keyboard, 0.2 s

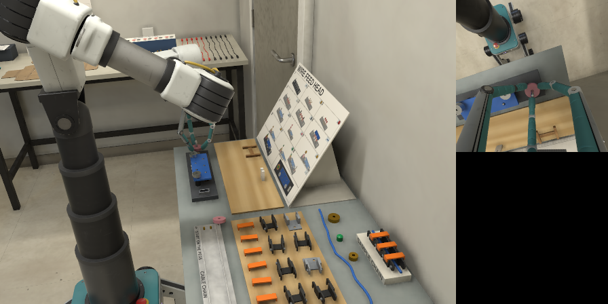R -140 664 1245, 0 100 0, 64 0 77, 27, tips 0 -18 199, 17 10 199, -18 10 199. Camera 715, -3 49 87, 100 5 0

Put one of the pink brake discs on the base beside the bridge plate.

> f5 x15
